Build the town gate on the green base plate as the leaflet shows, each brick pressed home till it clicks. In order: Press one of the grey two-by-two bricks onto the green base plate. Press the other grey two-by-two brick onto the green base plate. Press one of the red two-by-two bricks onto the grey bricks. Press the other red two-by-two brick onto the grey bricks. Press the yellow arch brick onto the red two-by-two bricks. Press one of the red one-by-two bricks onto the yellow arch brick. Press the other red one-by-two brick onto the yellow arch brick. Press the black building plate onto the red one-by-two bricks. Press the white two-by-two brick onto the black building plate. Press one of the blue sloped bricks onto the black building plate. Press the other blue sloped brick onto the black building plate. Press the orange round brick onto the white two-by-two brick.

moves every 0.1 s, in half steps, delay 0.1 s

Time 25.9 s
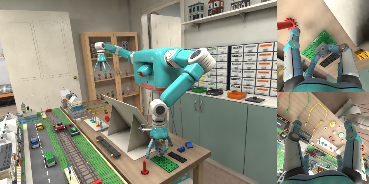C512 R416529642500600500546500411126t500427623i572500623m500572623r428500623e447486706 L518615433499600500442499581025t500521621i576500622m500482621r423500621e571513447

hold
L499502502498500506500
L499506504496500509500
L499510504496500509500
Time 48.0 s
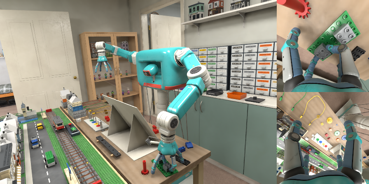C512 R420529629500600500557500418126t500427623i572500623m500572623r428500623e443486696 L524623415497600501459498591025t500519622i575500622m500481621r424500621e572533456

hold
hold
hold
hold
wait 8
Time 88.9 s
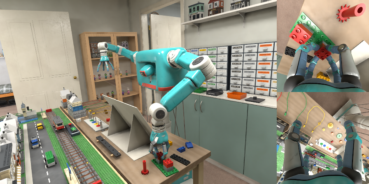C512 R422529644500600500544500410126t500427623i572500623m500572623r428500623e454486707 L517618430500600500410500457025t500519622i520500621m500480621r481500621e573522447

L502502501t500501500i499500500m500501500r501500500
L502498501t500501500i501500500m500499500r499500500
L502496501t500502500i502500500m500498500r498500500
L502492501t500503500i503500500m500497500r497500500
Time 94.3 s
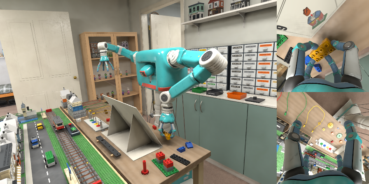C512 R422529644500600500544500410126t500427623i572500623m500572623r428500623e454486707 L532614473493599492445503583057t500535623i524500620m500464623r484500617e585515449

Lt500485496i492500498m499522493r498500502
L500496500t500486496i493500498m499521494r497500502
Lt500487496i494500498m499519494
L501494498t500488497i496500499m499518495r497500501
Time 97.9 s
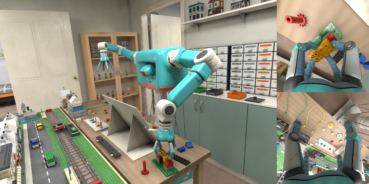C512 R422529644500600500544500410126t500427623i572500623m500572623r428500623e454486707 L522613423493600495458501591058t500535622i525500620m500464622r482500618e578515447

Lt500482495i486500494m500527491r505500498
Lt500481495i485500494m500528490r506500497
hold
hold
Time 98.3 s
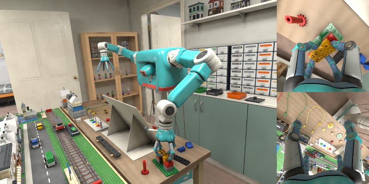C512 R422529644500600500544500410126t500427623i572500623m500572623r428500623e454486707 L522613423492600496458500591057t500535621i524500620m500464622r483500618e578515447

hold
L503528499
hold
hold
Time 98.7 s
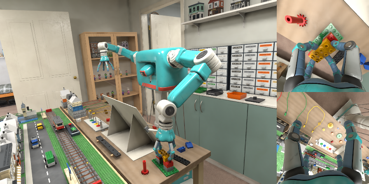C512 R422529644500600500544500410126t500427623i572500623m500572623r428500623e454486707 L522613423492600496458500591057t500535621i524500620m500464622r483500617e578515447

L503510499t500490498i492500497m500515497r503500499
L503494499t500501500i499500500m500501500r501500500
L502490501t500501500i501500500m500499500r499500500
L502490501t500502500i502500500m500498500r497500500
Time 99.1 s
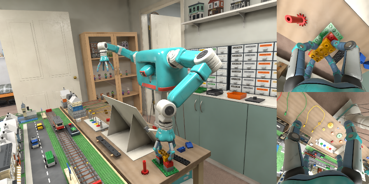C512 R421529643500600500544500410126t500427623i572500623m500572623r428500623e454486707 L522613423493600496458501591060t500537622i525500620m500463622r483500618e578514447

L501490503t500503500i503500500m500497500r496500500
L500490500t500507500i512500501m500493500r487500502
L500484500t500506501i514500502r481500504
L500474500t500502501i512500502m500497501r481500504
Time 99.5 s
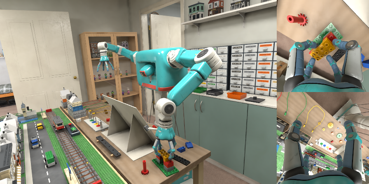C512 R422529643500600500544500410126t500427623i572500623m500572623r428500623e454486707 L522611423493600496458501591070t500542622i532500621m500458622r475500619e579513447

L502470501i507500502r487500503
L502476501i504500501r492500502
L498486499
L495494497r498500500
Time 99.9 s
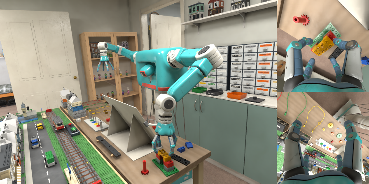C512 R422529644500600500544500410126t500427623i572500623m500572623r428500623e454486707 L522606423493600495458501591073t500543623i542500623m500456623r459500623e580510447

Li501500500
L498498499r499500500
Lt500496500i496500500m500504500r504500500
Lt500488500i488500500m500512500r512500500
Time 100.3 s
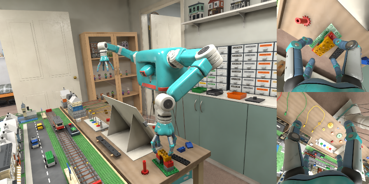C512 R422529644500600500544500410126t500427623i572500623m500572623r428500623e454486707 L521606422493600496458501591072t500543623i542500623m500457623r457500623e579510447

Lt500488500i488500500m500512500r512500500
Lt500488500i488500500m500512500r512500500
Lt500488500i488500500m500513500r512500500
Lt500489500i488500500m500513500r513500500
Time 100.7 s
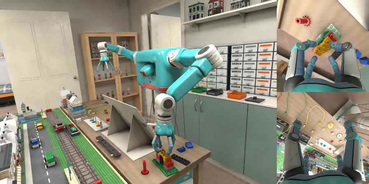C512 R422529644500600500544500410126t500427623i572500623m500572623r428500623e454486707 L521606422493600496458501591045t500528623i529500623m500470623r470500623e579510447

Lt500489500i488500500m500513500r512500500
Lt500494498i490500497m500510497r510500497
Lt500498500i497500499m500504499r504500499
Lt500495498i491500496m500509496r509500496
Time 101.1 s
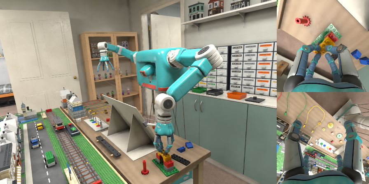C512 R422529643500600500544500410126t500427623i572500623m500572623r428500623e454486707 L521606422493600496458501591019t500517622i516500622m500484622r484500622e579510447

Lt500487494i482500490m500519490r519500490
Lt500499499i498500499m500502499r502500499
Lt500495498i493500497m500508497r507500497
L502506501t500506504i508500505m500492505r491500505
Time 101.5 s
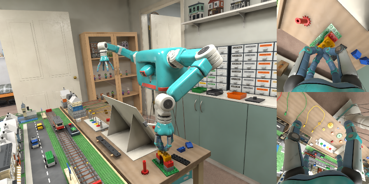C512 R422529643500600500544500410126t500427623i572500623m500572623r428500623e454486707 L521606422493600496458501591006t500511620i509500619m500491619r492500619e579510447

L502514501
L500516500m500493503
L500512500
L502512501
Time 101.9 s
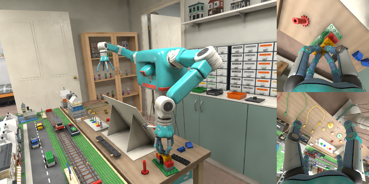C512 R422529644500600500544500410126t500427623i572500623m500572623r428500623e454486707 L521609422493600496458501591016t500515623i515500623m500485623r485500623e579512447

L503516499
L503520499
L503524499
L503528499t500501501r498500502
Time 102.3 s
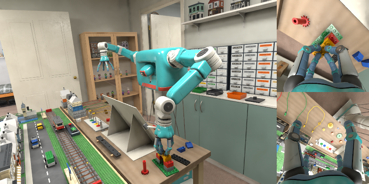C512 R422529644500600500544500410126t500427623i572500623m500572623r428500623e454486707 L521609422493600495458501591017t500515623i515500623m500485623r486500622e578513447

L503530499r497500502
Lt500502501m500499501r497500503
hold
Lr496500503
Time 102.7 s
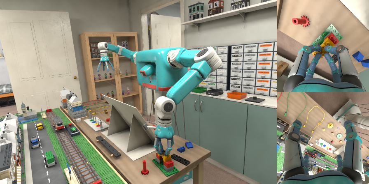C512 R422529644500600500544500410126t500427623i572500623m500572623r428500623e454486707 L521609422493600495458501591017t500515622i515500623m500485623r486500622e578513447

hold
L503530499t500501501i499500500m500501500r498500502
L503532499t500497499i494500497m500506498r504500499
Lt500494497i489500494m500511495r509500496
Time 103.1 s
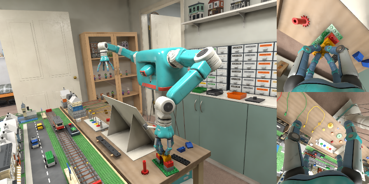C512 R422529644500600500544500410126t500427623i572500623m500572623r428500623e454486707 L521610422493600495458501591016t500515622i515500623m500485622r486500621e578513447

Lt500497499i493500497m500506498r505500499
Lt500498499i494500497m500507497r506500498
Li493500497m500508497r507500498
Lt500497499i492500496m500509496r508500497
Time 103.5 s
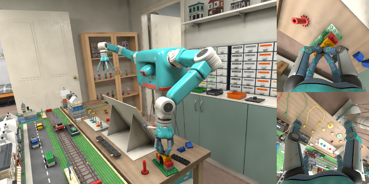C512 R422529644500600500544500410126t500427623i572500623m500572623r428500623e454486707 L521610422493600495458502591011t500511620i512500621m500487621r487500620e578513447

Lt500496499i490500496m500510496r510500497
L503532499504500501500t500495498i489500494m500512495r511500496
L503534499508500503500i488500494m500513494r512500495
L502534501499500497500t500494497i487500492m500514493r513500494
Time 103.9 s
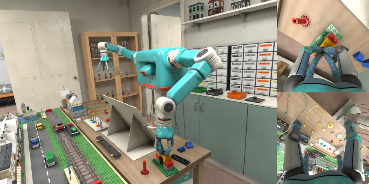C512 R422529644500600499544500410126t500427623i572500623m500572623r428500623e454486707 L521610422492600496458500591010t500511620i512500621m500487621r487500620e578513447

L502534501490500493500i488500493m500513494r512500495
L502534501496500495500
L503534499506500502500i487500493m500514493
Lt500493497i485500492m500515492r514500494
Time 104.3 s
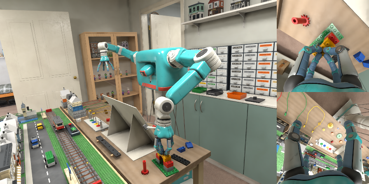C512 R422529644500600499544500410126t500427623i572500623m500572623r428500623e454486707 L521610422494600493458504591010t500511620i512500621m500487621r487500620e578513447

hold
hold
L502516501t500494497i486500492m500514493r513500494
L502498501r513500495
L503486502t500495498i487500493m500513494r512500495
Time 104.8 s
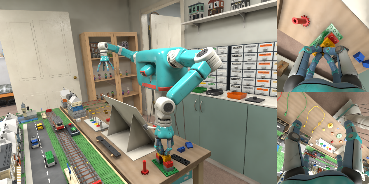C512 R422529644500600499544500410126t500427623i572500623m500572623r428500623e454486707 L521610422493600494458502591009t500510620i512500621m500488621r488500620e578513447

L503474502t500496498i488500494m500512494r511500495
L502464501500500500500t500497499i490500495m500510495r509500496
L500460500t500498499i492500496m500508496r507500497
L502454504500496500500t500509502i504500500m500496500r496500501
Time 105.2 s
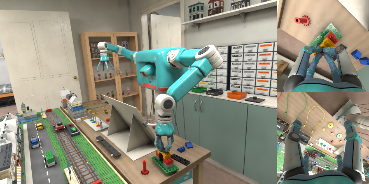C512 R422529644500600500544500410126t500427623i572500623m500572623r428500623e454486707 L521606423494600495458502591009t500510620i512500622m500488621r488500621e580510447

L506444513500490500500t500525505i527500504m500473504r473500504
L512430529501478498500t500542503i541500502m500462503r462500503
L519418544502466497500i539500500m500461500r462500500
L523410556504460498500t500522498m500475498
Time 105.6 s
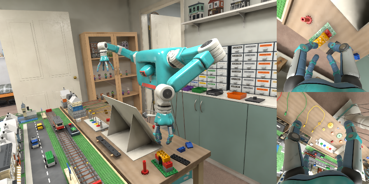C512 R422529644500600500544500410126t500427623i572500623m500572623r428500623e454486707 L522594426495600495450502587053t500534625i532500625m500468625r468500625e584502449

L526408565504458498500r487500498
L527406568504458498500
L530408568504458498500
L528408566504458498500
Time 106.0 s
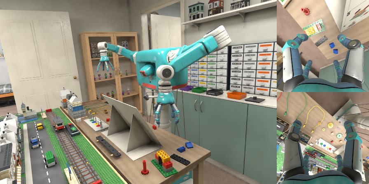C512 R422529644500600500544500410126t500427623i572500623m500572623r428500623e454486707 L528574439498600496426501567098t500556623i556500623m500444623r444500623e593488455

L526410565506458499500
L526414563506460499500e540464541
L525422557506466499500e537474539
L519440544503478499500
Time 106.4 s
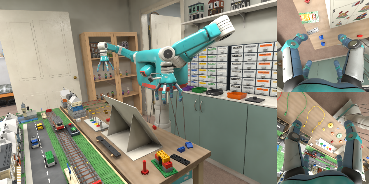C512 R422529644500600500544500410126t500427623i572500623m500572623r428500623e454486707 L533554453500600499409500541099t500556623i557500623m500443623r443500623e601477464

L513458530
L504478515500498500500
hold
L501498498
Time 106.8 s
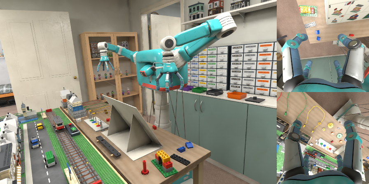C512 R422529644500600500544500410126t500427623i572500623m500572623r428500623e454486707 L536545461500600499405500532099t500556623i557500623m500443623r443500623e606474470

hold
Lt500501500
Lt500503500i506500500m500498500r494500500
Lt500508501i520500497m500492501r483500498
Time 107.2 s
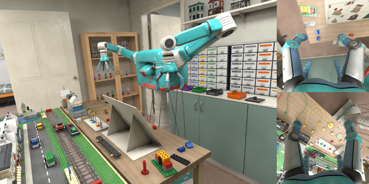C512 R422529644500600500544500410126t500427623i572500623m500572623r428500623e454486707 L536545460500600500405500532100t500557623i557500623m500443623r443500623e606474470

Lt500512501i529500492m500487501r472500492
Lt500511500i527500490m500487500r471500489
Li518500490m500492499r480500490
Lt500504499i509500494
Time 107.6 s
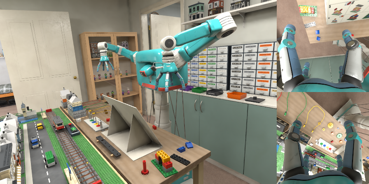C512 R422529644500600500544500410126t500427623i572500623m500572623r428500623e454486707 L536545460500600500405500532126t500570624i587500615m500429624r412500615e606474470

Li507500495r494500495
Li504500497r495500496
Li503500498 B500500499
B500500492
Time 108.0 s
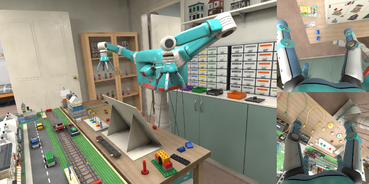C512 R422529644500600500544500410126t500427623i572500623m500572623r428500623e454486707 L536545460500600500405500532126t500573623i595500610m500427623r404500609e606474470

B500500478
L499498502 B500500462
R502498504 B500499448
B500498438
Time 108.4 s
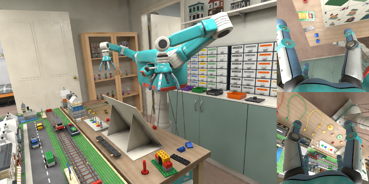C512 R426529652500600500537500407126t500427623i572500623m500572623r428500623e461486711 L527545461500600500408500538126t500573623i596500609m500427623r403500608e599474466

L497498501 B500497430
R502498501 B500496427
B500495428
B501493433
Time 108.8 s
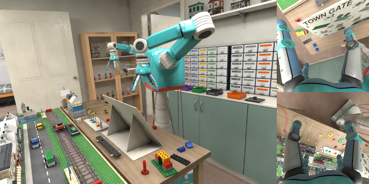C512 R441529672500600500518500402126t500427623i572500623m500572623r428500623e486486723 L501545465500600500417500556126t500573623i596500609m500427623r403500608e574474455

B500492441
B500491453
R501496498 B500490466
L503498499 B501488480
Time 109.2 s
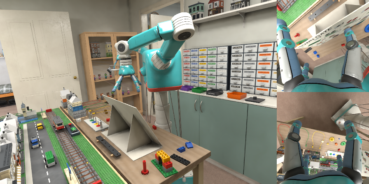C512 R455529686500600500503500400126t500427623i572500623m500572623r428500623e510486730 L482545471500600500427500568126t500573623i596500609m500427623r404500608e551474450

R498498499
R499498497 L501498498
L504498498
hold
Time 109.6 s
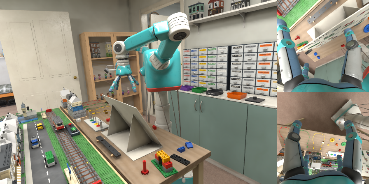C512 R457529687500600500500500400126t500427623i572500623m500572623r428500623e514486730 L479545472500600500429500570126t500573623i596500609m500427623r404500608e547474450

R500498500
hold
hold
hold
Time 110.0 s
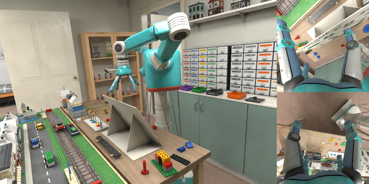C512 R457529687500600500500500400126t500427623i572500623m500572623r428500623e514486730 L480545472500600500429500570126t500573623i596500609m500427623r404500608e547474450

L486498522t500495500m500505500 B500500500
L467500546500496500500t500488500m500512500
L451504571499486502500t500488500m500512500
L439504589498474503500t500490500m500511500
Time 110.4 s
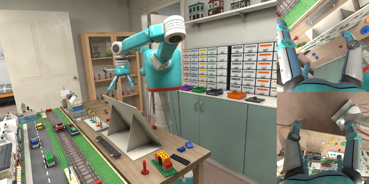C512 R458529687500600500500500400126t500427623i572500623m500572623r428500623e515486730 L475545479500600499427500568114t500564624i596500609m500436624r404500608e541477447

L435506601497468505500t500494500m500511500
L437508607497466505500t500495500m500511500e339586508
L442508613498466503500t500495500m500511500e337574536
L447510616496464502500t500494500m500511500e346556559
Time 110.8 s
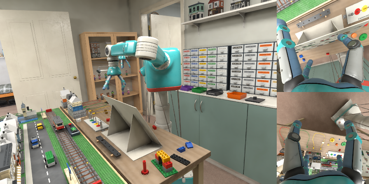C512 R457529687500600500500500400126t500427623i572500623m500572623r428500623e514486730 L461547501498600496413500549092t500555624i596500609m500449623r404500608e510495444

L452514617496464502500t500493500m500511500
L456518617496466502500t500492500m500512500
L461522618496466502500t500492500m500512500e391522600
L463526617496466502500t500492500m500505500e407506609
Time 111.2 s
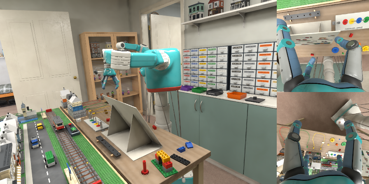C512 R457529687500600500500500400126t500427623i572500623m500572623r428500623e514487730 L450551526499600492403501525070t500546624i596500609m500462624r404500608e478505460

L464534616496466502500t500490500m500506500e422506611
L464542613497468501500t500488500e436522611
L463552607497468501500t500494498m500511497r501500501
L462564597497466501500t500497499m500502499r501500500
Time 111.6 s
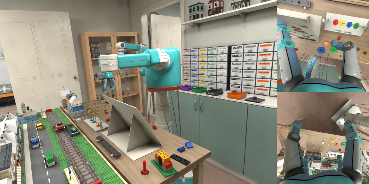C512 R457529687500600500500500400126t500427623i572500623m500572623r428500623e514486730 L441560551501599487400501500051t500534624i596500609m500469624r404500608e460508484

L464580584497466501500t500497500m500499500
L465590571496466499500r499500499
L471602555496468499500r498500498
L478612541497468501500r498500498
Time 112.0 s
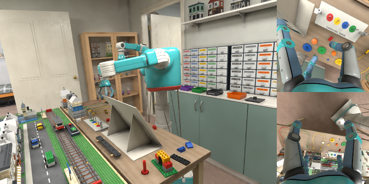C512 R457529687500600500500500400126t500427623i572500623m500572623r428500623e514486730 L433578568505599484403501474046t500530623i596500609m500470623r406500611e454518506

L485612523497472501500r497500497
L491604513497478501500
L496582507499488502500r497500497
L499556504500496500500r497500497
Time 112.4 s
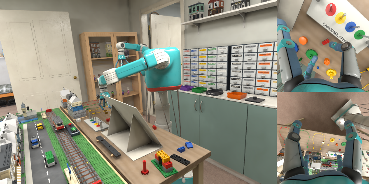C512 R457529687500600500500500400126t500427623i572500623m500572623r428500623e514486730 L430602573509598483410500457046t500530623i596500609m500470623r406500611e456531518

L500526500
L501506498
hold
hold
hold
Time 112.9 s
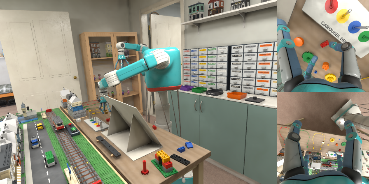C512 R457529687500600500500500400126t500427623i572500623m500572623r428500623e514486730 L430608573509598483410500456046t500530623i596500609m500470623r407500611e457535521

L503516502
L503538502
L504548501
L504548501
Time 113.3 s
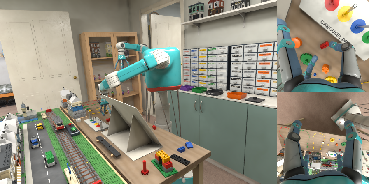C512 R457529687500600500500500400126t500427623i572500623m500572623r428500623e514486730 L430614574509598483410500456046t500530623i596500609m500470623r407500611e458537522

L504542501
L503534499t500497500m500503500r497500497
L500522500t500494498m500508498r498500498
L500512500t500498500m500502500r497500497
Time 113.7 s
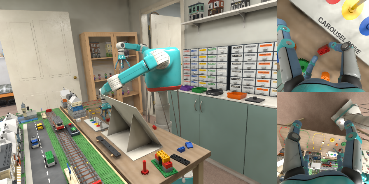C512 R457529687500600500500500400126t500427623i572500623m500572623r428500623e514486730 L430623574509598483410500456043t500528623i596500609m500471623r407500611e460542525

Lt500494498i499500501m500508497r497500498
Lt500502501i500500499m500498501
Lt500498501m500501501r497500497
Lt500498501m500501502
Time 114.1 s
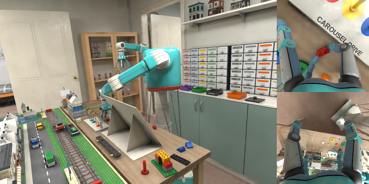C512 R457529687500600500500500400126t500427623i572500623m500572623r428500623e514486730 L430624574509598483410500456036t500525622i595500610m500476622r405500610e461543526

Lt500496500i502500498m500503500
Lt500497499m500503499
Lt500490496i501500499m500514494r503500502
Lt500484493i498500501m500523489r505500504
